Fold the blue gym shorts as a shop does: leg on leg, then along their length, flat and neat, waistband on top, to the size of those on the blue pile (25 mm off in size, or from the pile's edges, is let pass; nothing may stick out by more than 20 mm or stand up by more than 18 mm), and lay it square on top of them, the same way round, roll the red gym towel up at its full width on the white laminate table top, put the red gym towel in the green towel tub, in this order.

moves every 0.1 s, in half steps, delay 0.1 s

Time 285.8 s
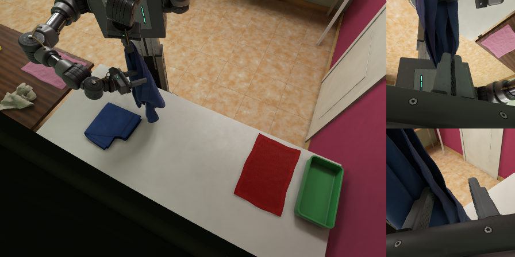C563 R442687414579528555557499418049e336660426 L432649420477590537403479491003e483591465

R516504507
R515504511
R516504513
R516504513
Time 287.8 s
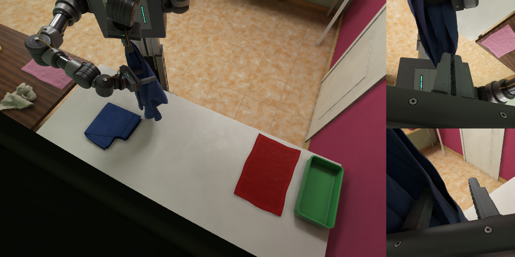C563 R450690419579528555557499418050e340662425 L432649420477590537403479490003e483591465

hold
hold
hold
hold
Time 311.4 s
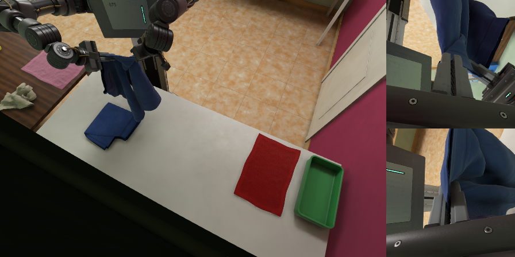C563 R412671425560557556520557420003e319630438 L443661413450578538425482436003e509606455

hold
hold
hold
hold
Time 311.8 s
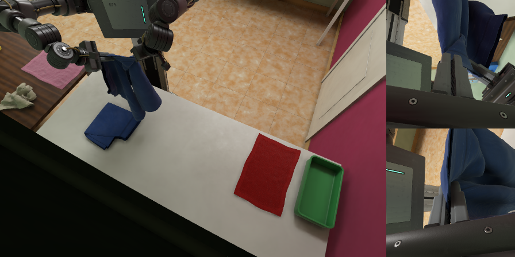C563 R412671425560557556520557420003e319630438 L443661413450578538425482436003e509606455

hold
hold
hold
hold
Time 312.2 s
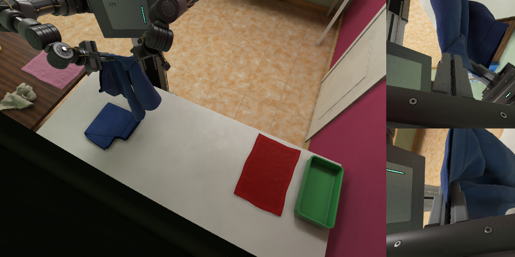C563 R412671425560557556520557420003e319630438 L443661413450578538425482436003e509606455

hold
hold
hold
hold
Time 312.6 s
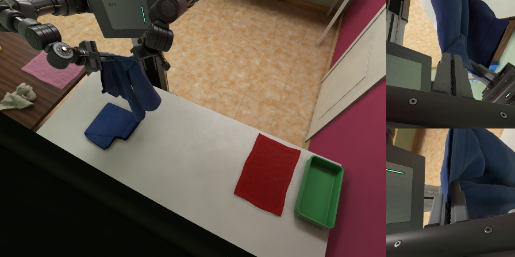C563 R412671425560557556520557420003e319630438 L443661413450578538425482436003e509606455

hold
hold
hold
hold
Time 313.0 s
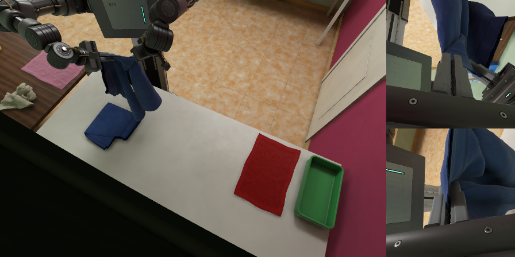C563 R412671425560557556520557420003e319630438 L443661413450578538425482436003e509606455

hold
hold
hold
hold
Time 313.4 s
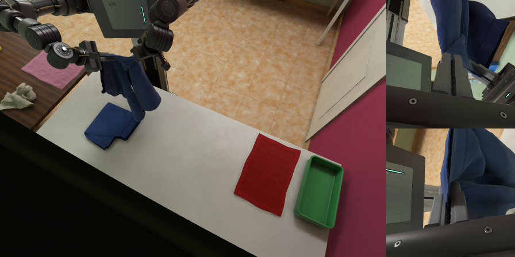C563 R412671425560557556520557420003e319630438 L443661413450578538425482436003e509606455

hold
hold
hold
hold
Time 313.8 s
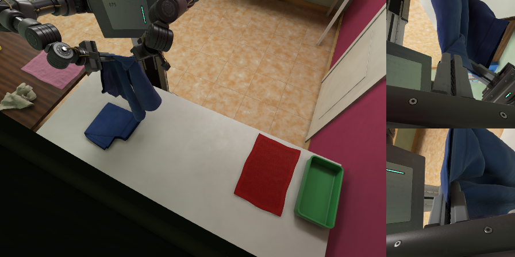C563 R412671425560557556520557420003e319630438 L443661413450578538425482436003e509606455

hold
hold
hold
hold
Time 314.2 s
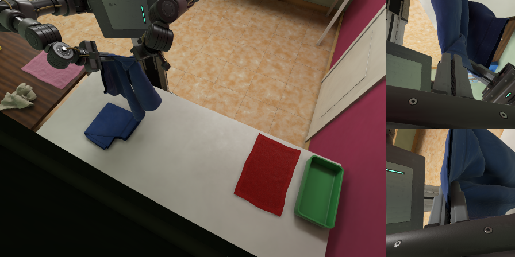C563 R412671425560557556520557420003e319630438 L443661413450578538425482436003e509606455

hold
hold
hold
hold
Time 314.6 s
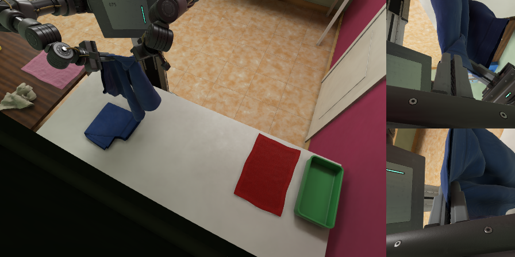C563 R412671425560557556520557420003e319630438 L443661413450578538425482436003e509606455

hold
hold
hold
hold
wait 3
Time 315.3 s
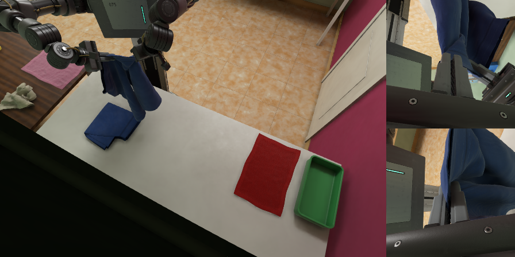C563 R412671425560557556520557420003e319630438 L443661413450578538425482436003e509606455

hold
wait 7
R489496498493490503500 L503510501504496499500
R480494499485480506500 L500520504506492498500
R478492500481474505500 L498526505506488498500
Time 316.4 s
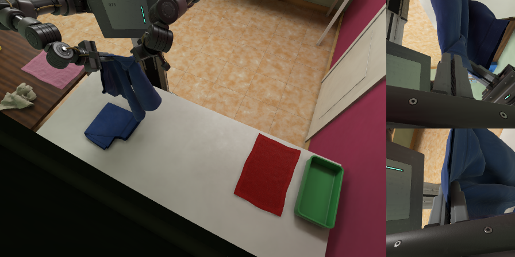C563 R410670425555561557524554419003e322626439 L442663413449577538427484434003e511608454

R481492501481472505500 L497526508506488500500
R479492502479472506500 L494528511506488500500
R479492502479472506500 L490528513506488500500
R477492502479470506500 L488528513506486500500
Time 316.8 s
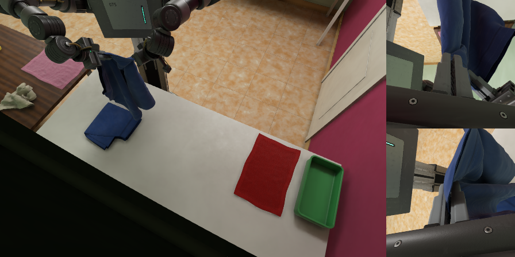C563 R407670425540571557538544418004e331613444 L440668415445575536433486427003e516614452

R479492502479470506500 L486530514506486500500
R482492503479470506500 L487530516504488500500
R482492505479470508500 L484528515504488500500
R482494505479470508500 L484524515506488500500
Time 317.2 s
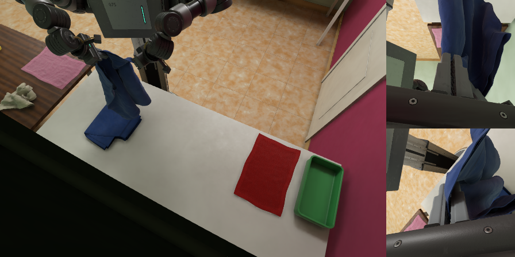C563 R403669426525581553552535422004e342602451 L437674417441573534440489421003e521620450

R482494505479470506500 L482524514506486500500e516520496
R482494505479470506500 L480524514506486500500
R482492505479470506500 L479522512504486500500
R485492506479472508500 L477520513504488500500
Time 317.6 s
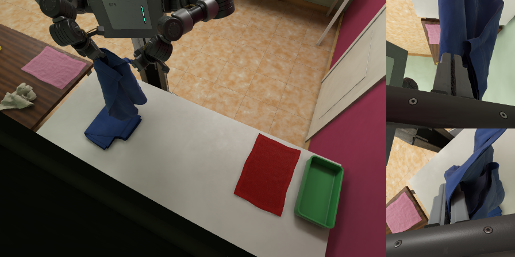C563 R400668426513588546564528428004e348596457 L433678420438572532447492416003e524624449

R485492506479470506500 L477520513504488500500
R487494505479470506500e534472543 L475520514506488500500
R487494505479470506500e530476538 L473520513506486500500
R487496505481470507500e528478539 L470520512506486500500
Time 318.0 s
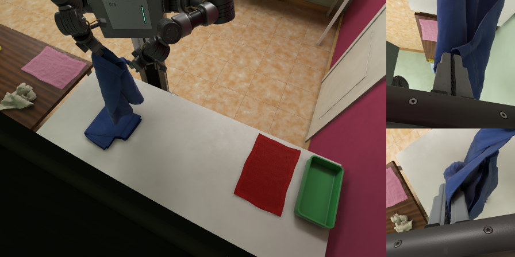C563 R398667428500594533576521439004e356589466 L428681422435570529455495411003e525628447

R485496506481470507500e524478540 L468518512505486502500
R488496507479472508500e517480538 L469516514505486502500
R490494508479472506500e509482535 L467516515506486500500
R490494508479472506500e504484533 L465516516506486500500
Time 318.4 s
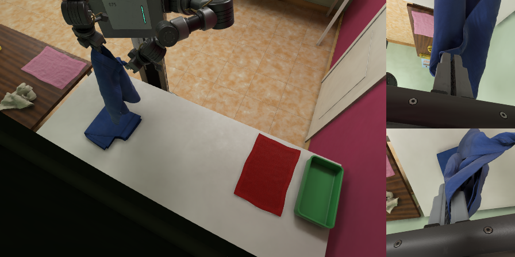C563 R395667429489598517587518454004e361584475 L421685425431568525465498406003e525633445

R490496506481472507500e501486530 L466514513504488500500
R493496503489482504500 L478510509
L491504504502496499500
L498502501
